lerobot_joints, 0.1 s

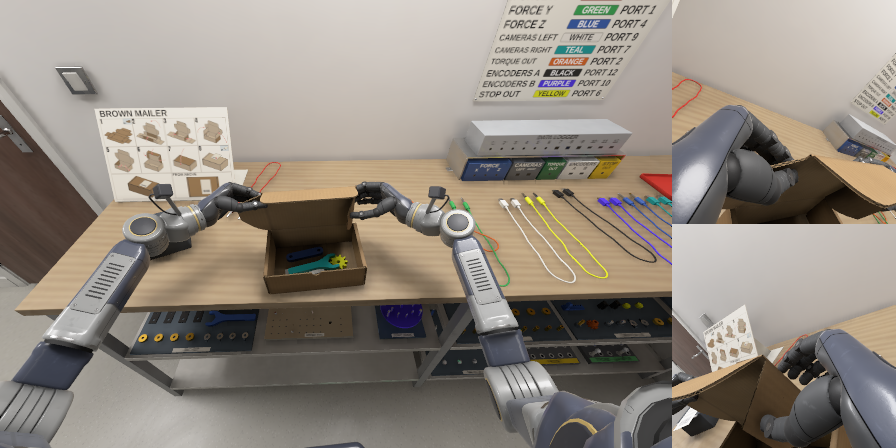R joints 37 35 -39 78 91 -51 8, 609 -94 1057, 7 97 -25, 98 -2 18, 50, tips 15 14 125, 21 78 125, 4 79 125, -12 79 122, -27 81 109. L joints 51 54 -68 74 118 -41 6, 618 125 1072, 3 -97 -25, -99 0 -12, 0, tips 15 -38 124, 19 -50 124, 4 -51 126, -13 -51 121, -29 -49 109. Torso joints 608. Base. Head -5 44. Camera 115 -6 1473, 71 -6 -70, -9 -100 0
{"right_j1.pos": 37.2, "right_j2.pos": 35.3, "right_j3.pos": -39.1, "right_j4.pos": 78.4, "right_j5.pos": 91.5, "right_j6.pos": -50.8, "right_j7.pos": 8.3, "right_grip.pos": 52, "right_thumb_x.pos": 14.9, "right_thumb_y.pos": 13.7, "right_thumb_z.pos": 124.7, "right_index_x.pos": 20.7, "right_index_y.pos": 77.8, "right_index_z.pos": 125.2, "right_middle_x.pos": 4.3, "right_middle_y.pos": 78.7, "right_middle_z.pos": 125.0, "right_ring_x.pos": -12.1, "right_ring_y.pos": 78.7, "right_ring_z.pos": 121.6, "right_little_x.pos": -27.4, "right_little_y.pos": 81.5, "right_little_z.pos": 108.9, "left_j1.pos": 51.4, "left_j2.pos": 53.7, "left_j3.pos": -67.8, "left_j4.pos": 74.2, "left_j5.pos": 118.4, "left_j6.pos": -41.4, "left_j7.pos": 6.1, "left_grip.pos": 0, "left_thumb_x.pos": 14.8, "left_thumb_y.pos": -38.3, "left_thumb_z.pos": 124.0, "left_index_x.pos": 18.5, "left_index_y.pos": -49.9, "left_index_z.pos": 124.3, "left_middle_x.pos": 3.6, "left_middle_y.pos": -50.8, "left_middle_z.pos": 125.6, "left_ring_x.pos": -12.5, "left_ring_y.pos": -51.4, "left_ring_z.pos": 121.1, "left_little_x.pos": -28.8, "left_little_y.pos": -49.4, "left_little_z.pos": 109.4, "t1.pos": 608.3, "forward.pos": 0.0, "left.pos": 0.0, "turn_left.pos": 0.0, "pan.pos": -5.0, "tilt.pos": 44.1}

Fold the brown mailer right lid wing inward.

{"right_j1.pos": 37.2, "right_j2.pos": 35.2, "right_j3.pos": -39.1, "right_j4.pos": 78.6, "right_j5.pos": 91.1, "right_j6.pos": -50.3, "right_j7.pos": 8.7, "right_grip.pos": 51, "right_thumb_x.pos": 15.1, "right_thumb_y.pos": 14.6, "right_thumb_z.pos": 124.7, "right_index_x.pos": 20.6, "right_index_y.pos": 78.0, "right_index_z.pos": 125.2, "right_middle_x.pos": 4.3, "right_middle_y.pos": 78.8, "right_middle_z.pos": 125.1, "right_ring_x.pos": -12.2, "right_ring_y.pos": 78.5, "right_ring_z.pos": 121.5, "right_little_x.pos": -27.3, "right_little_y.pos": 81.3, "right_little_z.pos": 108.9, "left_j1.pos": 51.1, "left_j2.pos": 53.6, "left_j3.pos": -68.2, "left_j4.pos": 74.0, "left_j5.pos": 118.2, "left_j6.pos": -41.4, "left_j7.pos": 6.5, "left_grip.pos": 0, "left_thumb_x.pos": 15.8, "left_thumb_y.pos": -74.3, "left_thumb_z.pos": 105.0, "left_index_x.pos": 19.5, "left_index_y.pos": -36.9, "left_index_z.pos": 118.3, "left_middle_x.pos": 5.4, "left_middle_y.pos": -35.8, "left_middle_z.pos": 117.0, "left_ring_x.pos": -12.0, "left_ring_y.pos": -48.5, "left_ring_z.pos": 120.0, "left_little_x.pos": -27.8, "left_little_y.pos": -47.4, "left_little_z.pos": 108.4, "t1.pos": 608.0, "forward.pos": 0.1, "left.pos": 0.1, "turn_left.pos": 0.0, "pan.pos": -5.2, "tilt.pos": 44.0}
